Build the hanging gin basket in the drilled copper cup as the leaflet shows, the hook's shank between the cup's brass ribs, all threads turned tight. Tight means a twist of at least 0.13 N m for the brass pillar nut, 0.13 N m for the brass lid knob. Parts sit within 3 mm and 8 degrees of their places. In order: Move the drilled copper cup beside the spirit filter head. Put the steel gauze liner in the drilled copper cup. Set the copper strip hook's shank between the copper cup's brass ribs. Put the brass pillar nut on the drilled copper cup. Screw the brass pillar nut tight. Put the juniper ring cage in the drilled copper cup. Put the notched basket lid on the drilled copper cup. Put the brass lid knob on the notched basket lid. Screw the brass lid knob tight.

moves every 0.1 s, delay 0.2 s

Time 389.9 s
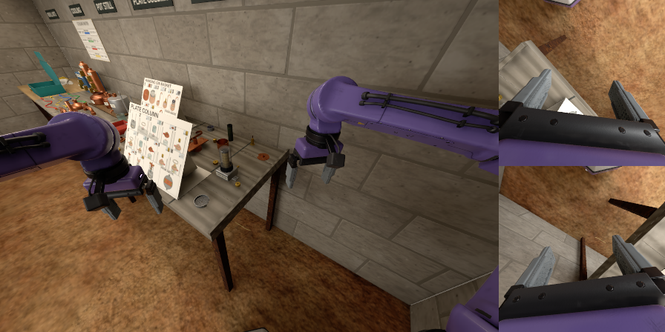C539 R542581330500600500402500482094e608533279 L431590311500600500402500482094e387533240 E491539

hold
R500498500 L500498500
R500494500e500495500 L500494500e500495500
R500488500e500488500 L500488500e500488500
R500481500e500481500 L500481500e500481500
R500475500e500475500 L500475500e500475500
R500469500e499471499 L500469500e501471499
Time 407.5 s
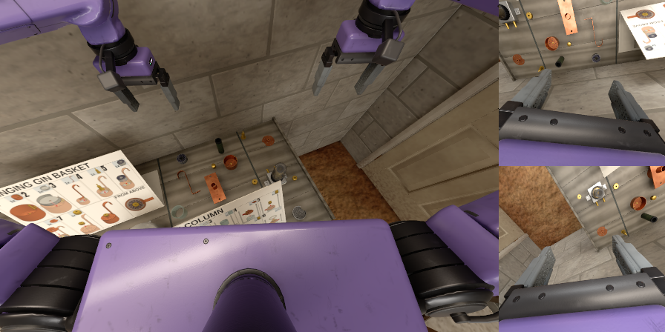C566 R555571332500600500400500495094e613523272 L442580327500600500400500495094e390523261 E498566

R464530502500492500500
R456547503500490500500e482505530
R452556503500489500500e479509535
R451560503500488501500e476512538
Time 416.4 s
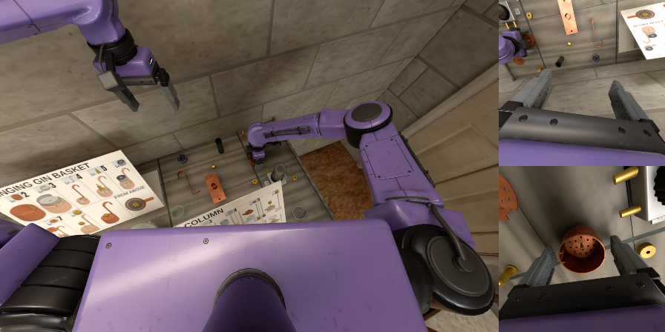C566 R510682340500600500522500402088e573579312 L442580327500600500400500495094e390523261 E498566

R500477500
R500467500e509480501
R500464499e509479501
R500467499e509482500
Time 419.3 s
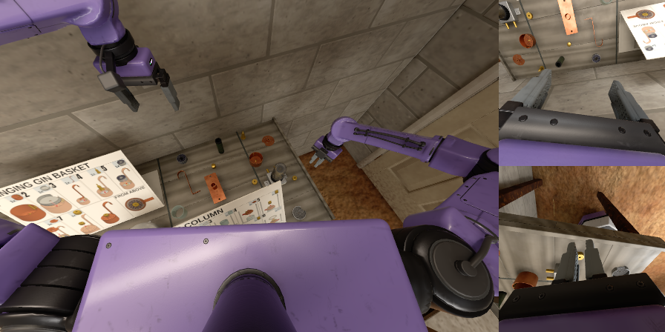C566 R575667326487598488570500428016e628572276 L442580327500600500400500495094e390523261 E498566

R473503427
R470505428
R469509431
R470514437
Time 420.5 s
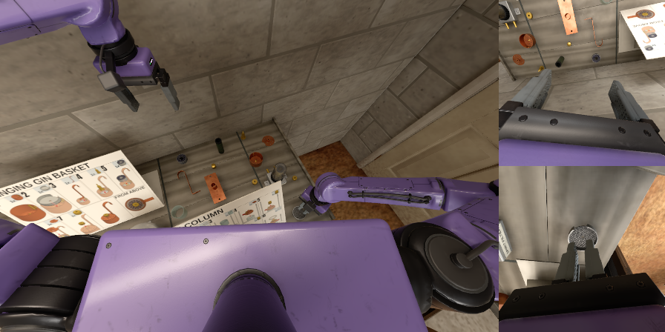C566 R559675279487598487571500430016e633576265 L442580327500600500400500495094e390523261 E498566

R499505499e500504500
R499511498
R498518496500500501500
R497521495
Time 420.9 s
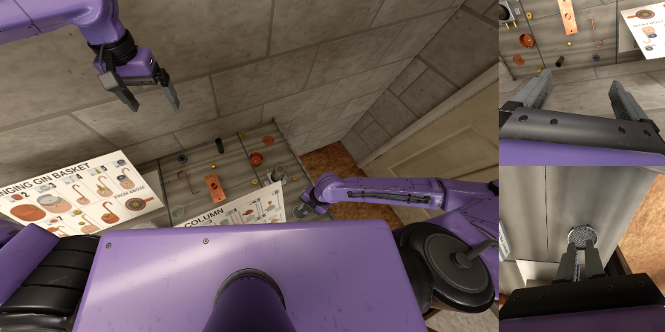C566 R558676279487598487571500429016e633576265 L442580327500600500400500495094e390523261 E498566

R497521496
R497519496
R498514498
R499510498
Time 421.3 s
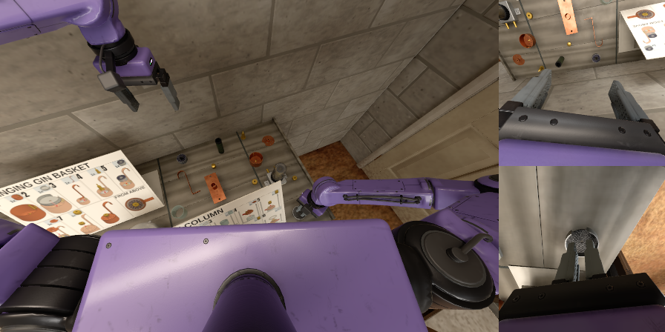C566 R558682278486598486571500430016e631578268 L442580327500600500400500495094e390523261 E498566

hold
R500503500
hold
hold
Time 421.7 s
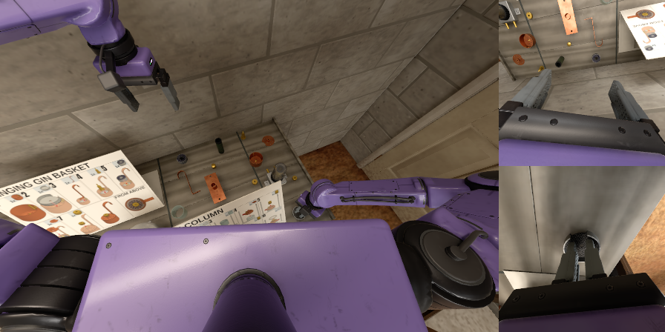C566 R557685277486598486571500429016e630580270 L442580327500600500400500495094e390523261 E498566

hold
R500500500500500500517
hold
hold
hold
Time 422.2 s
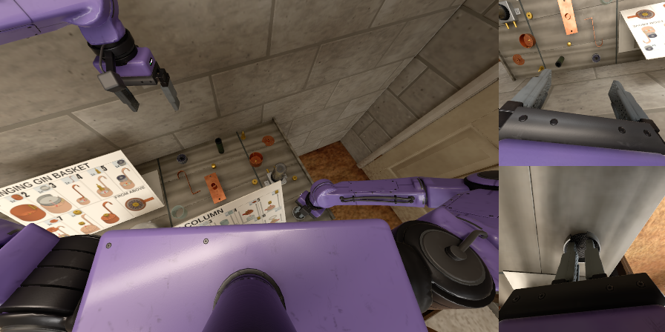C566 R557685277486598487571500430027e630580270 L442580327500600500400500495094e390523261 E498566

R500499500
R500496500
R500492500
R501484500
R502477501
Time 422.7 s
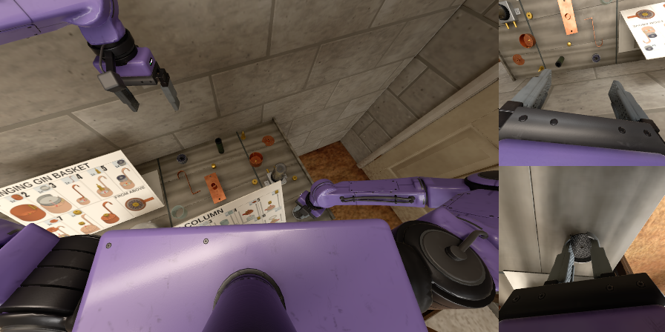C566 R557685277486598487571500430030e630580270 L442580327500600500400500495094e390523261 E498566

R502475502
R502477502
R501484502
hold
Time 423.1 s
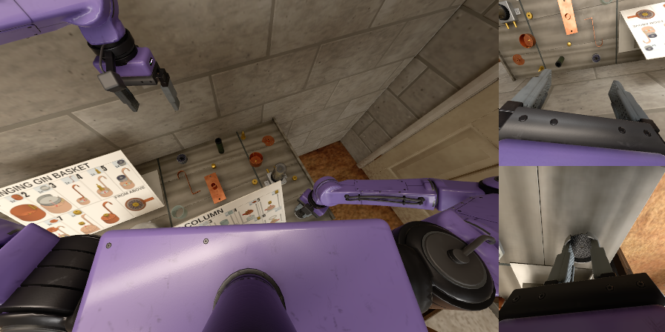C566 R558679278486598487571500429030e632578267 L442580327500600500400500495094e390523261 E498566

hold
hold
hold
R503495504500499500500
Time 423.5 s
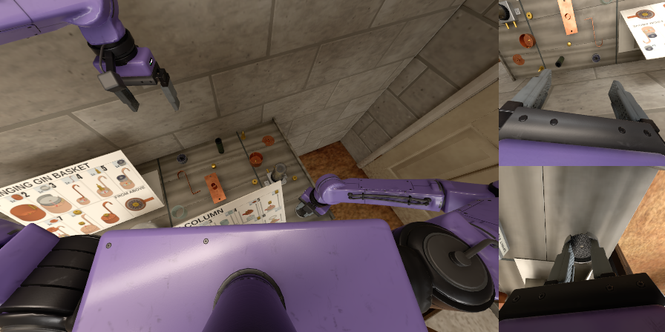C566 R558675278486598487571500430030e633576264 L442580327500600500400500495094e390523261 E498566

R506490511500498500500
R514487527500495500500
R521488543500493499500
R528491557501491499500
R530493565501489500500
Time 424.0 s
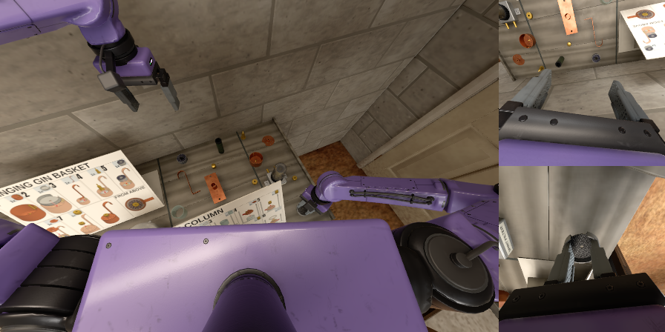C566 R559673281486598486572500431030e633575263 L442580327500600500400500495094e390523261 E498566

R530495568501488500500e493497519
R527495570501487500500e490498526
R523495571501486499500e487499532
R519495572501485499500e483500537
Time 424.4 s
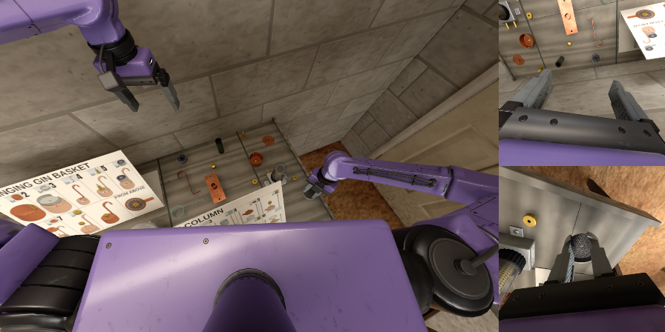C566 R568671299488598486579500439030e633573266 L442580327500600500400500495094e390523261 E498566

R513495574501483499500
R505494574501481500500
R489494569501479500500
R472493561500477500500
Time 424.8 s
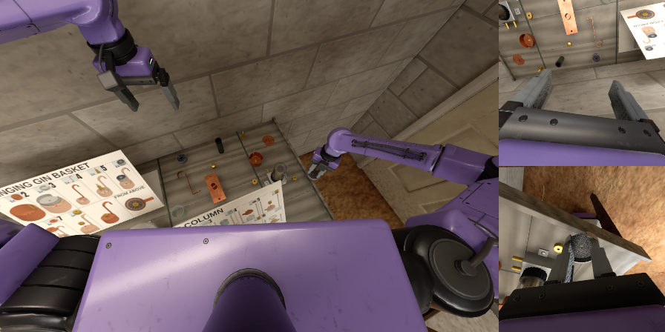C566 R574670321492598484588500452030e628572276 L442580327500600500400500495094e390523261 E498566

R453493546500478500500
R440493531500478500500e455505544
R431494517501480500500e456507537
R427495507501482500500
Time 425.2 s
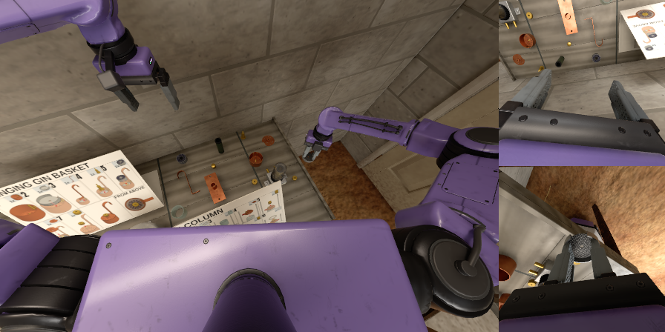C566 R568668340495598483596500473030e616573292 L442580327500600500400500495094e390523261 E498566

R426496499500484500500
R426497493500485500500
R426497488500487500500e455504523
R427497485500488500500e453504521
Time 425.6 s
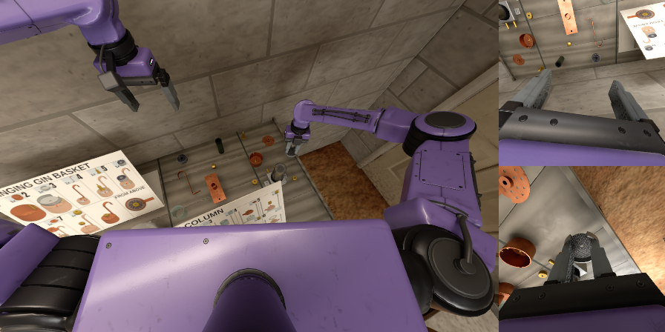C566 R547667344499598482600500493030e603575303 L442581327500600500400500495094e390523261 E498566

R428499484499489500500e451506518
R433502485499490501500e451508515
R446506490499492501500e458511510
R462510494500494501500
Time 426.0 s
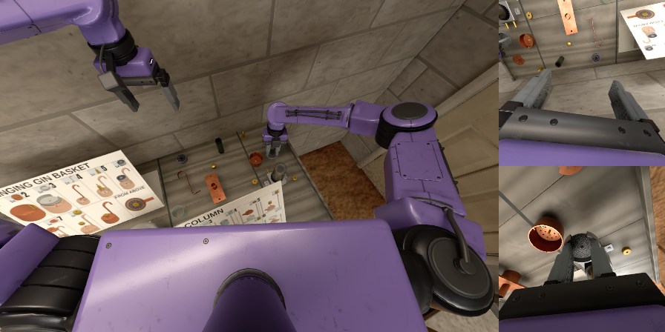C566 R525666340502598481600500506030e588575310 L442580327500600500400500495094e390523261 E498566

R479509498
hold
hold
hold
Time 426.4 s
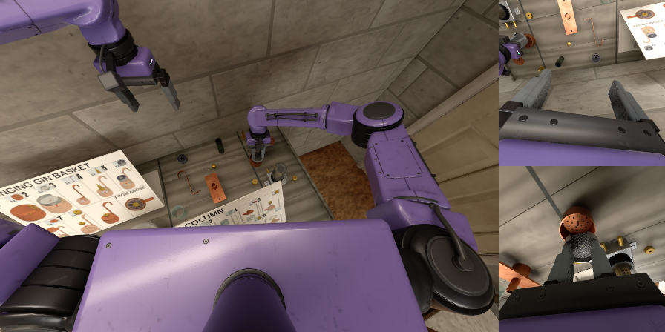C566 R511668338503598481599500514030e577579312 L442580327500600500400500495094e390523261 E498566

hold
hold
R500503502
R500506505
R500511507
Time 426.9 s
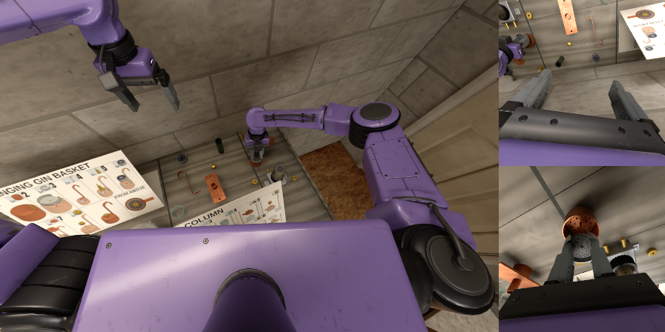C566 R510669338502598481599500514030e576579312 L442580327500600500400500495094e390523261 E498566

R500515507
R500519505
R500521503
R500522501
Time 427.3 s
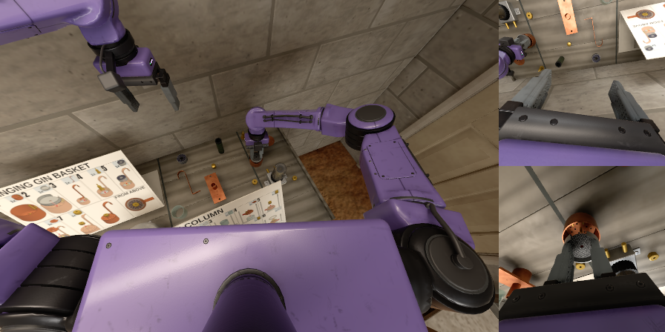C566 R510672340502598481599500514030e574581312 L442580327500600500400500495094e390523261 E498566

R500521501
R500519500
R500516500
R500512500
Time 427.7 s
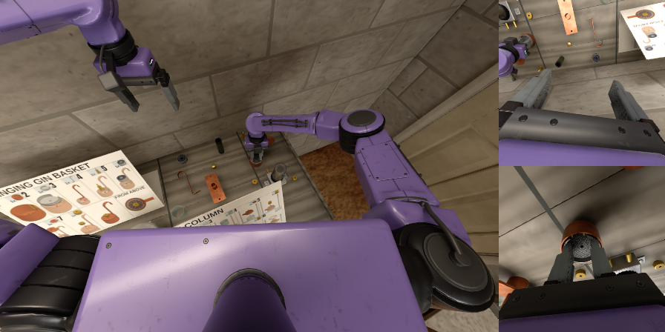C566 R510679340503598481599500514030e572584312 L442580327500600500400500495094e390523261 E498566

R500509499
hold
hold
hold
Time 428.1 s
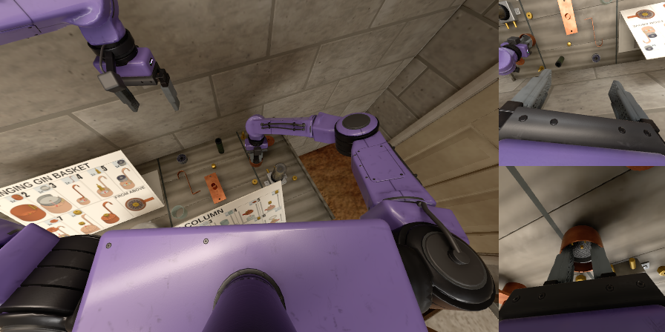C566 R510682340502598481599500514030e570587311 L442580327500600500400500495094e390523261 E498566

R500500500
hold
hold
R500500500500500500490
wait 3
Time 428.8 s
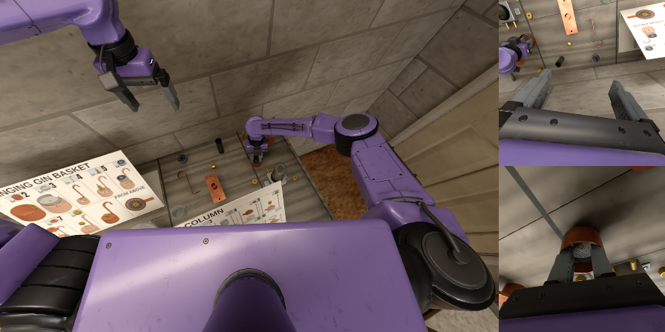C566 R510683340502598481599500514028e570587311 L442580327500600500400500495094e390523261 E498566

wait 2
R500497500
R500492500e504499500
R500484500
R500477500
R501469500
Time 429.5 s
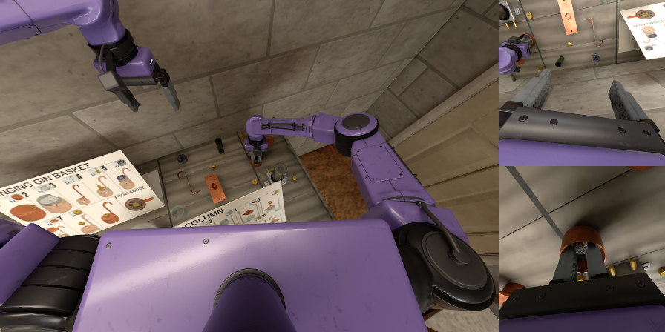C566 R510682340502598481599500514020e570587311 L442580327500600500400500495094e390523261 E498566

R500464500
R500465500
R500471500
R500481500
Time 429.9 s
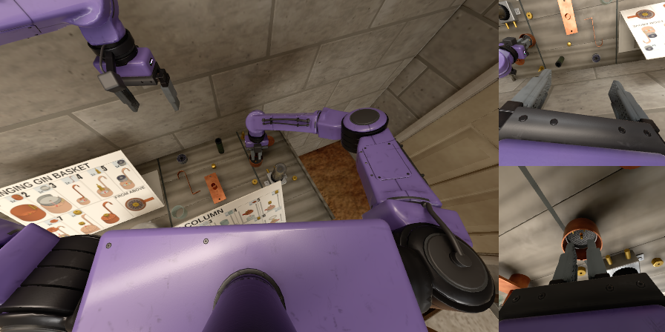C566 R510674340502598481599501514020e573582312 L442580327500600500400500495094e390523261 E498566

hold
hold
hold
hold
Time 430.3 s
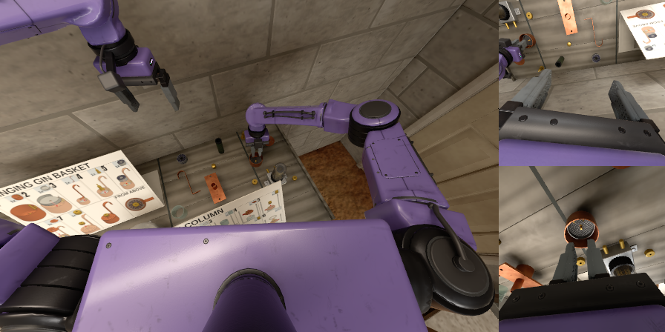C566 R510667340502598481599500514020e575578313 L442580327500600500400500495094e390523261 E498566

R501493499 L498501499500500500460
R502484498e507493500 L496505498500500500460
R506469495502500500500e517482499 L493523496500500500460
R511456492503500500500e525475497 L491544495500500500476
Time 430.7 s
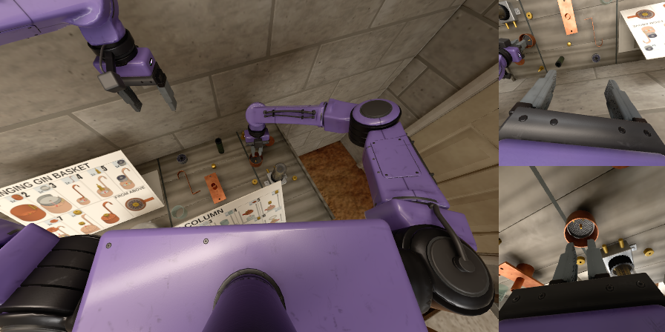C566 R510666340502598481599500514020e575577312 L442581327500600500400500495064e390523261 E498566

R516446488505500500500 L489563494
R520441485506500500500 L488573493499499499500
R522439483506500501500 L487577493e483531507
R524438482507500501500 L488577492498498499500e485532509
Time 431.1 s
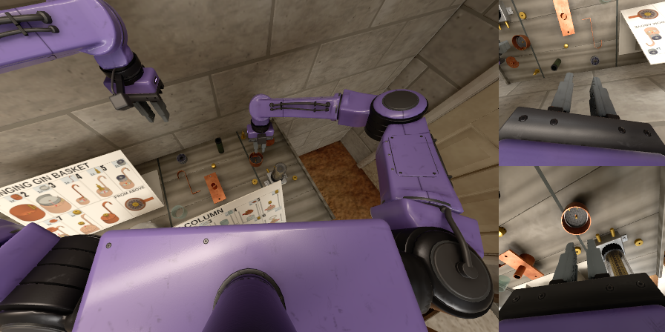C566 R513653338502599485599500514020e582570312 L439593326500600500400500495029e387527261 E498566

R524437481506500501500 L488577492497497499500e488531511
R524438482507500500500 L488577492496495498500e491530512
R524440482506500500500 L488578492494493497500e494529515
R523445483506500500500 L488578491493491496500e497529517
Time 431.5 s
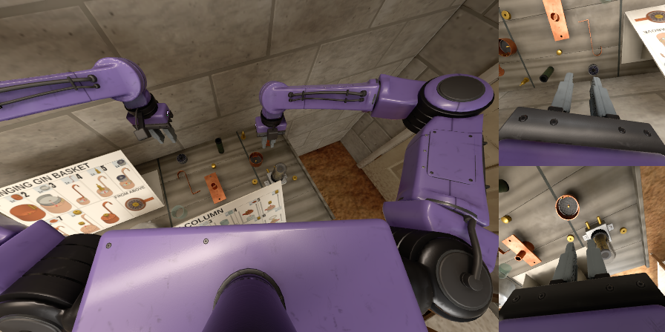C566 R520634333501600493599500514020e594558307 L435617324501600497400501492029e382536264 E498566

R518464486504499500500 L488577491490489496500e501529521
R513484490503499500500 L488577490488487496500e504529523
R507499494 L488575490484484495500e509532528
R503503498 L489574490481481495500e512537531
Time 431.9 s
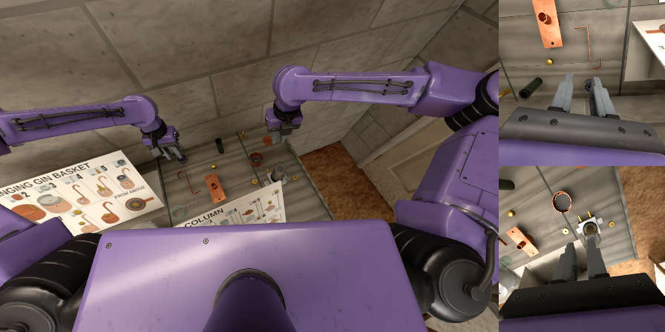C565 R527619328500600499599500514020e604549300 L432640321505599489401503483029e381545270 E498566

L492572489479480495500
L495568487480481496500
L498556487485486497500
L501541488491491499500
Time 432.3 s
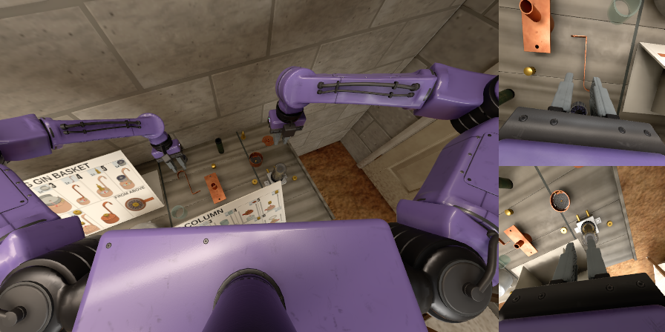C566 R528619327500600500599500515020e606549298 L429663317514595471407503464029e384555278 E498566

L502524493
hold
hold
hold
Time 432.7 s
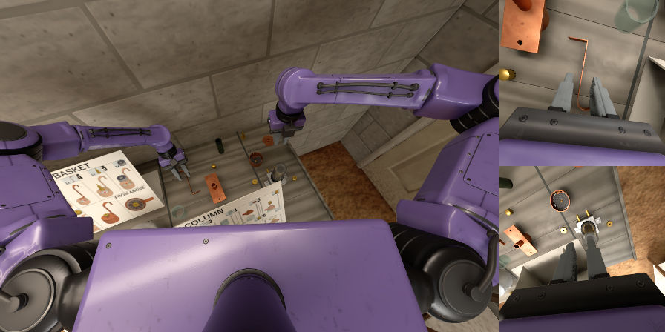C566 R528620327500600500599500515020e606549298 L429676314519591462411500455029e389565285 E498566

hold
L500504498
L501509496
L502516493e501510502
L503519492e503513503
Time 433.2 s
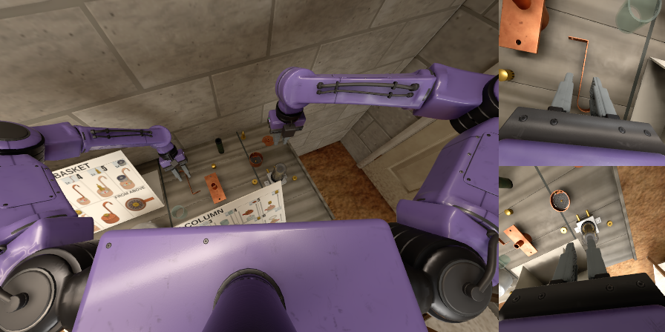C566 R528620327500600500599500515020e606549299 L429677314519591463411500455029e389565285 E498566

L503520492e503514503
L503517493e503511503
L503513494e503509503
L502509496500500500500
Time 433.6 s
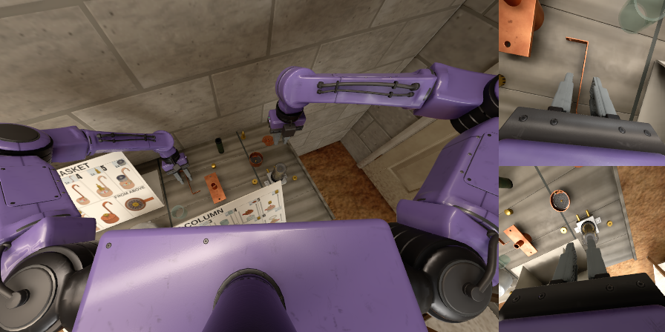C566 R528619327500600500599500515020e606549298 L430682312519591462411500455029e390568286 E498566

L501505497
hold
hold
hold
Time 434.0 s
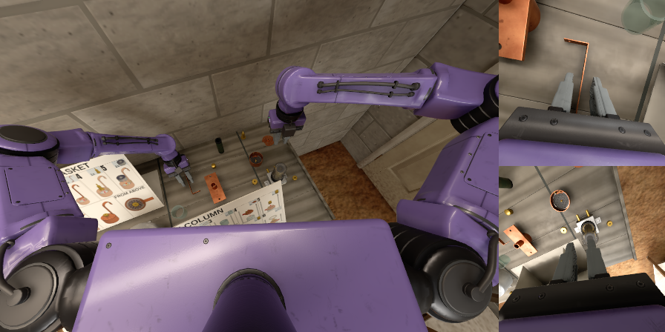C566 R528619327500600500599500515020e606549298 L430685310519591462411500455029e390570287 E498566

L501500500500500500471
hold
hold
L500500500
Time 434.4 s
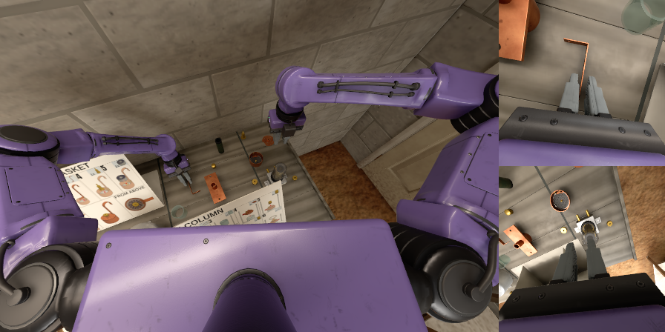C566 R528619327500600500599500515020e606549298 L430685310519591462411500455002e390570287 E498566

L500499500
L500497500
L499492501
L498485503
L497478504
L497475506
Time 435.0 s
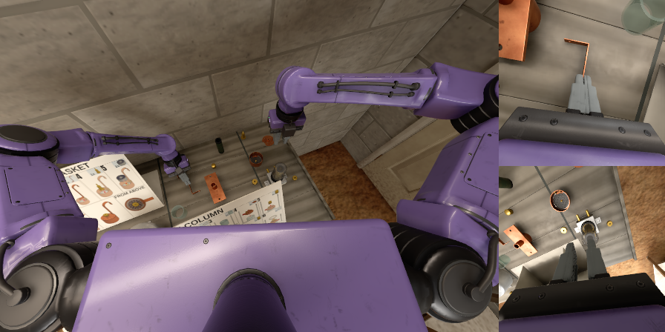C566 R528619327500600500599500515020e606549298 L430684310519591462411500455000e390569287 E498566

L497477506
L498484505
hold
hold
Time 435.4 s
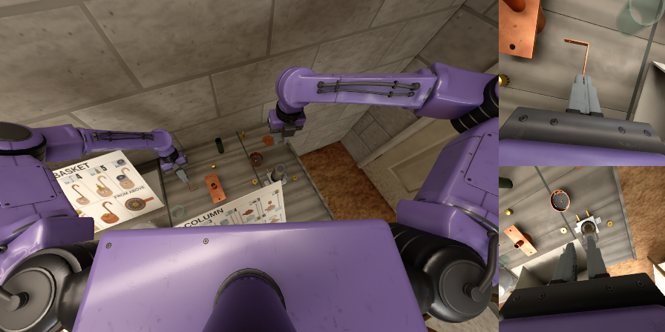C566 R528619327500600500599500515020e606549298 L430678312519591463411500455000e389565285 E498566

hold
hold
L500492500500501498500e495500495
L501482500502503496500e490495489
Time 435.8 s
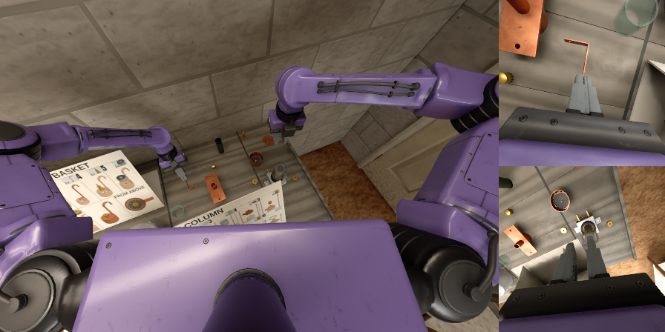C566 R528619327500600500599500515020e606549298 L429676313519591462411500455000e389564285 E498566

L501465501505508491500e480489476
L503450501510514485500e473485464
L509439504514521479500e469487455
L519438507518525475500
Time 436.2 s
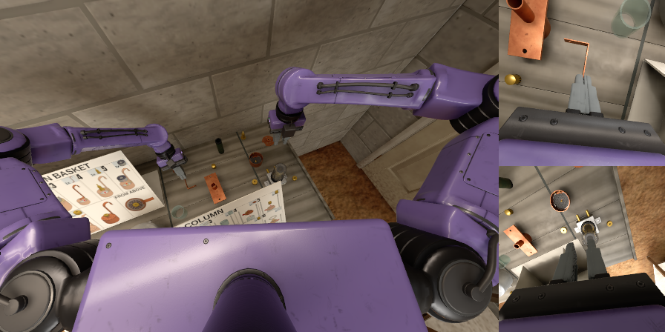C566 R528620327500600500599500515020e605549298 L429670313522591464409505459000e386563282 E498566

L535447513521528473500
L549460520523528473500
L561474525524527474500
L567485528524525476500
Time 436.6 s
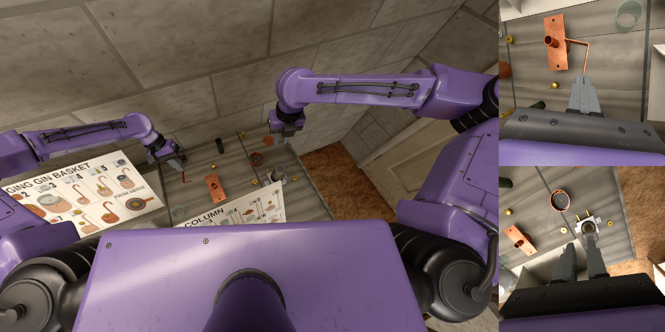C565 R528619327500600500599500515020e606549299 L435652316536589474407534486000e378560270 E498566

L571492528524523478500e515512526
L572495528524522480500e518518529
L573497528525521481500
L573497529526520481500
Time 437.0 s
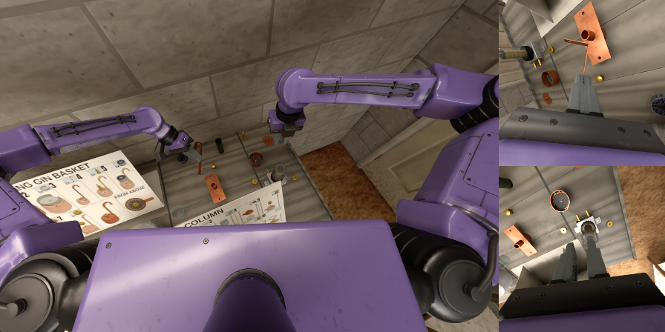C566 R528620327500600500599500515020e605549298 L455647324552584483419555521000e380562273 E498566

L574497529527519481500
L573497529528518482500
L573498529530517483500
L572499528532517483500e529537522
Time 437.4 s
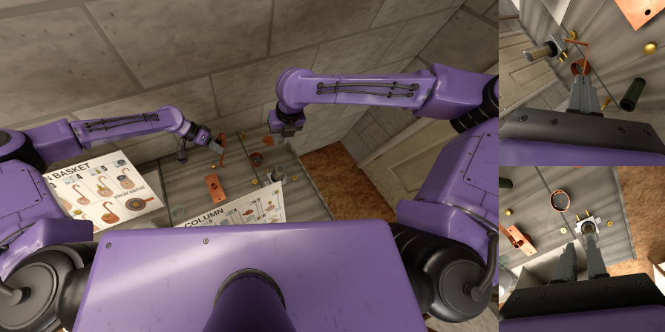C566 R528620327500600500599500515020e605549299 L477647333565576492438558553000e386568283 E498566

L570501527536518482500
L564504525540519481500
L549512520545519481500
L533520515547518481500
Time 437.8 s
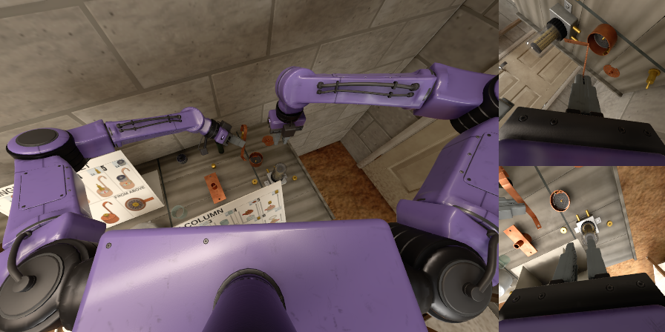C566 R528619327500600500599500515020e605549299 L498646342577564502461545580000e395577290 E498566

L516525509539513485500
L506525505528507490500
L501519503
L500512501507501497500
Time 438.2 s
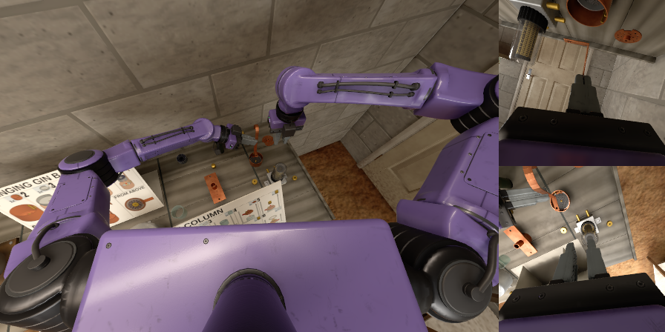C566 R528619327500600500599500515020e605549298 L509651346588546511483509598000e401596288 E498566

hold
L500502500501500499500
hold
hold
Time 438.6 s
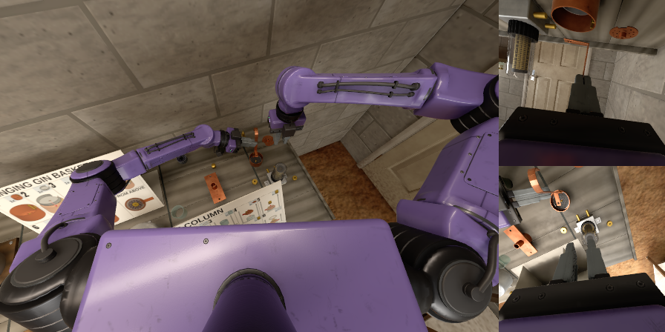C566 R528619327500600500599500515020e605549298 L509655347590542513485500599000e402603285 E498566

hold
L500504499
L500508499
L499514499
L499518500
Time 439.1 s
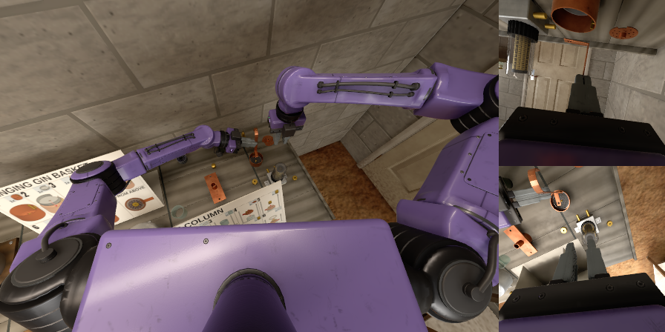C566 R528619327500600500599500515020e606549298 L509655347590542514484500599000e402604284 E498566

L498521501500500501500
L499522502
L499522502
L500522501e511515494
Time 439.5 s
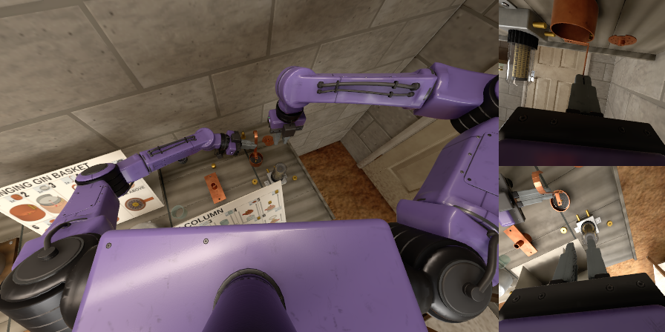C566 R528619327500600500599500515020e606549298 L509660346590542514485500599000e404606284 E498566

L500521500e510514494
L500518500
L499513500
L500509500
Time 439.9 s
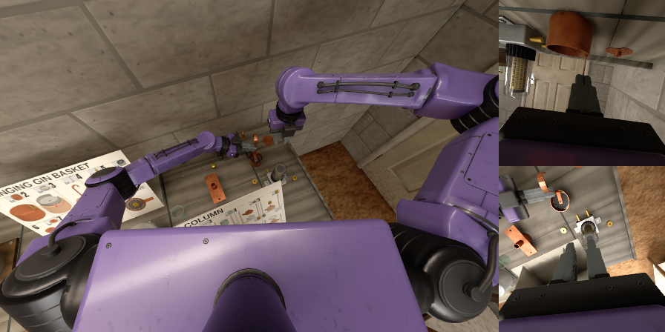C566 R528619327500600500599500515020e605549298 L509667347589543514485500599000e407610282 E498566

hold
L500502500
hold
hold
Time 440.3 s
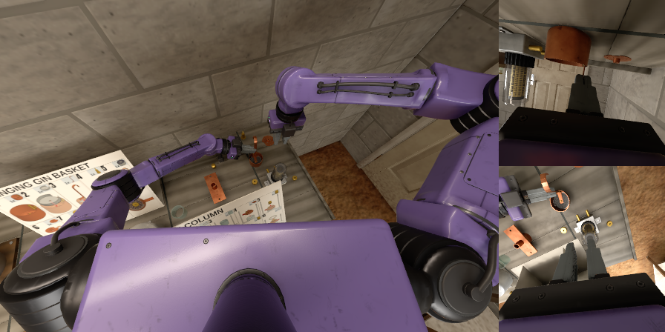C566 R528619327500600500599500515020e605549298 L508670347589543514485500599000e409612282 E498566

L500500500500500500517
hold
hold
hold
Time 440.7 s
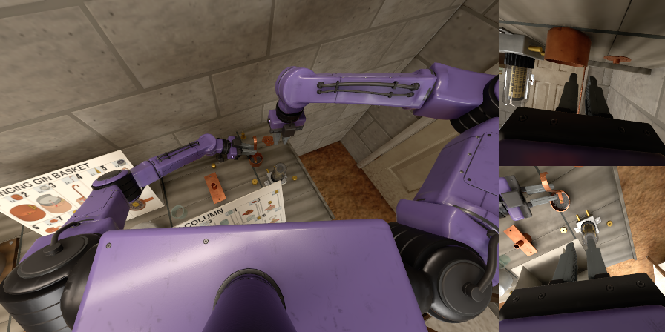C566 R528619327500600500599500515020e606549298 L508670347589543514485500599017e409612282 E498566

L498499499
L495497499
L488493498
L481486497
L477481496
